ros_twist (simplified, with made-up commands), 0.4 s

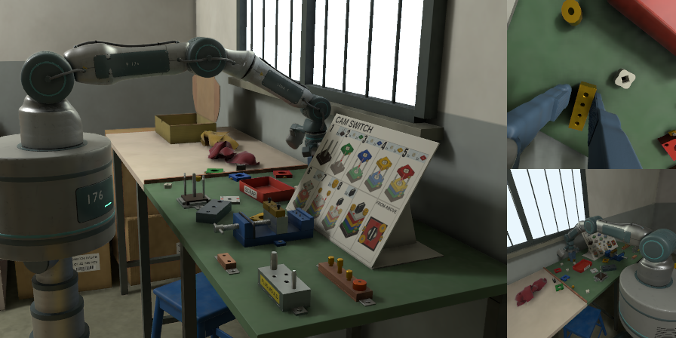R 596 527 14, 4 8 -100, -91 41 0, 34. Base. Camera 1056 -1119 509, -37 90 -25, 92 38 1

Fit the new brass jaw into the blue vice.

twist: {linear: {x: 0.000, y: 0.000, z: -0.002}, angular: {x: 0.00, y: 0.00, z: 0.00}}
gripper: {position: 0.014}
cmd_vel: {linear: {x: 0.000, y: 0.000}, angular: {z: 0.000}}
